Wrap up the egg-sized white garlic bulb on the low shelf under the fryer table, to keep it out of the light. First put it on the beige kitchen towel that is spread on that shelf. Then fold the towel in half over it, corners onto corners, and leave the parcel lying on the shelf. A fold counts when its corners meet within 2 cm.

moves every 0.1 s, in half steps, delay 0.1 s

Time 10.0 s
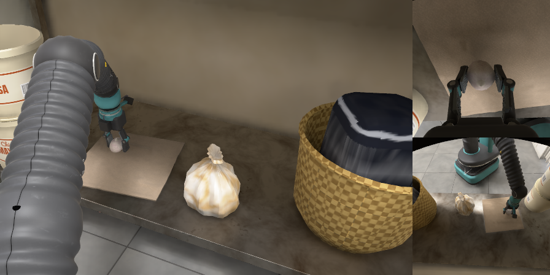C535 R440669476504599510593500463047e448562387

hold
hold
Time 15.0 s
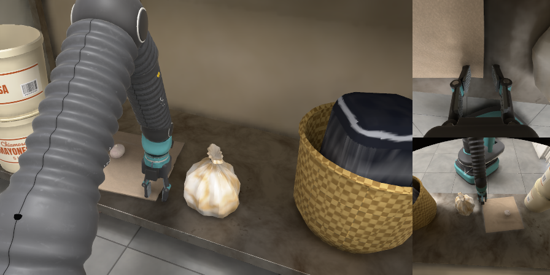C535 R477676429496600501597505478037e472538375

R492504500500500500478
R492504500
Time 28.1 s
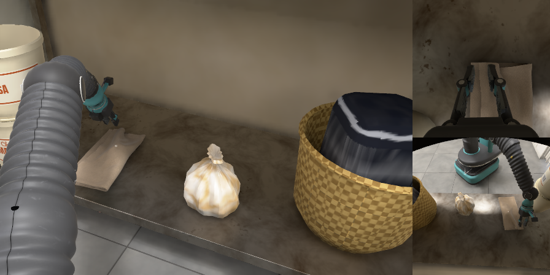C535 R427660504511584554598501478029e439569388

R490440424488500501517
R488452412478500504500
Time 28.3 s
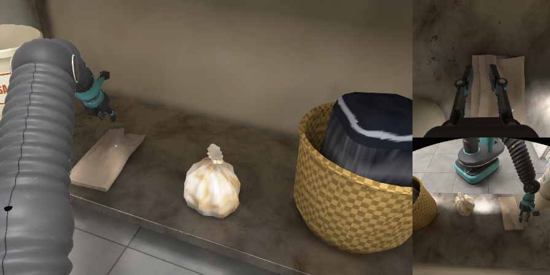C535 R425652494511586549598500479044e439558384

R489462406469500506523
R487470400465500508500
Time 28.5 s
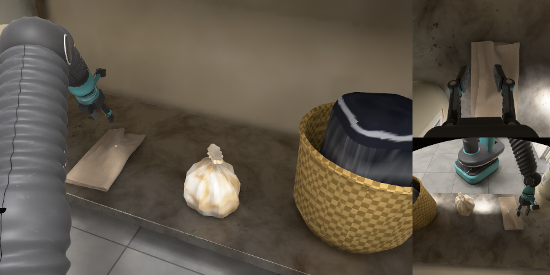C535 R424648483508592539598500478060e439549380

R484474397467500507518
R484478395469500506500
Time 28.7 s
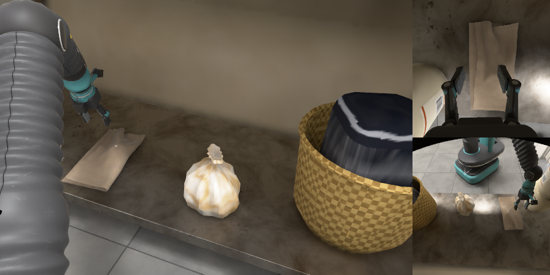C535 R423646475507595531598500478068e439543376

R484482397471500508513
R487484406475500507500
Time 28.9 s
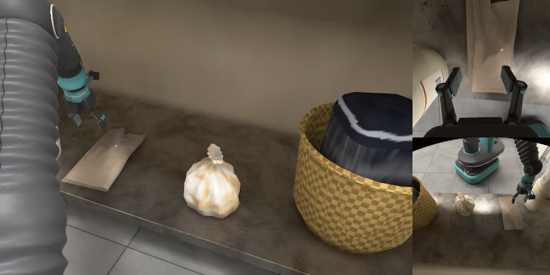C535 R422644464504598522598501478079e439537372

R489486420478500504506
R492490440482500503500
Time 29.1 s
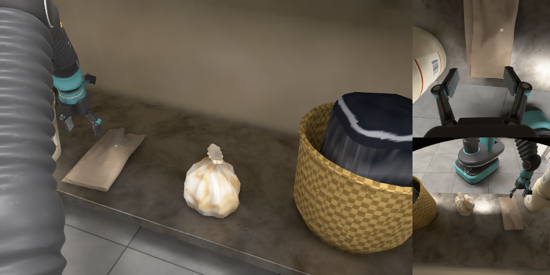C535 R420642455503599515598500478085e439532368

R494494456486500504500
R496498476
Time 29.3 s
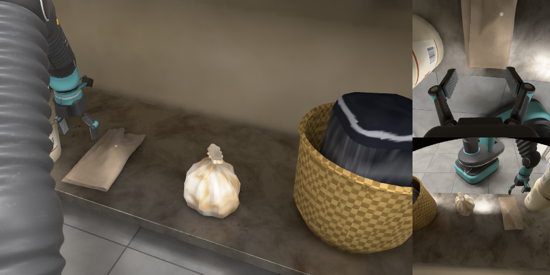C535 R420642450502599510598501478085e440530367

R498500492
hold
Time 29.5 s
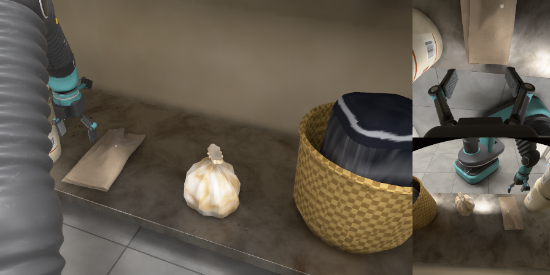C535 R419642449501600509598501478085e440530366

hold
R504506524504500499495
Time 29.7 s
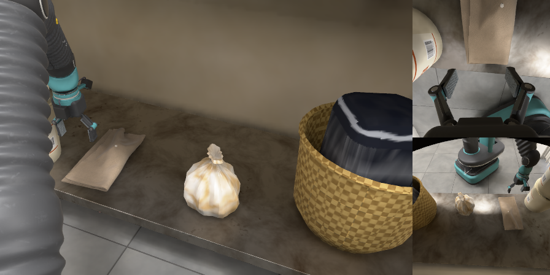C535 R419642449501600509598501478085e440530367

R508512552510500497487
R512518575515500496500
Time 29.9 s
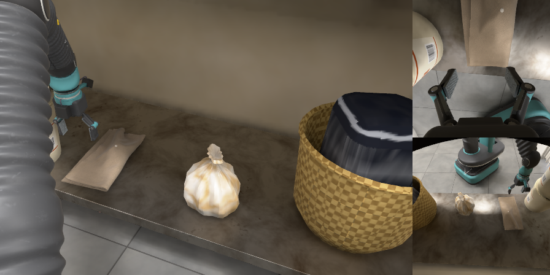C535 R420644457502599513598500478081e440533369

R513520592519500495478
R516522603523500494500
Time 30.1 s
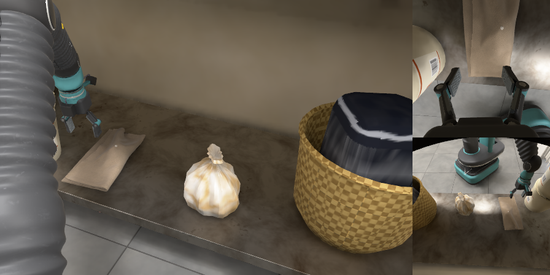C535 R422646467505598520598500478063e439539373

R515524608525500493491
R515524610525500493500
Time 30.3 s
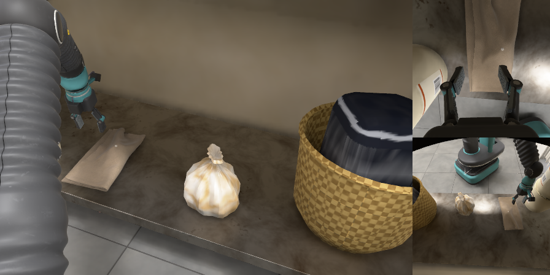C535 R423648476506596526598500478055e439546378

R515526610525500493485
R515528608529500492500
